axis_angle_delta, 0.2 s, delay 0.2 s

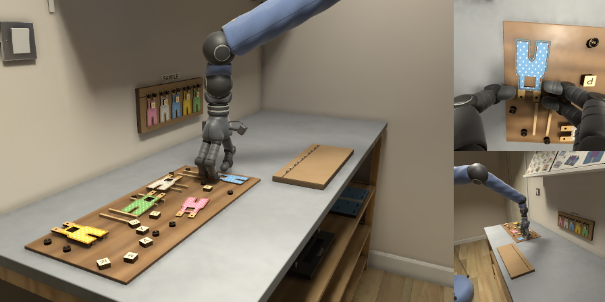R 894 -359 17, 0 0 -100, -7 100 0, 46, tips 0 -35 159, 15 33 160, -15 33 160. Base. Camera 283 590 418, 50 -82 -28, -85 -52 1

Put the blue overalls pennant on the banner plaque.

position: 0.1 0.0 -0.6; rotation: 0.31 -0.95 0.00 0.1; gripper: 4.6; index: 0.0 0.0 0.0; middle: 0.0 0.0 0.0
base: 0.0 0.0 0.0
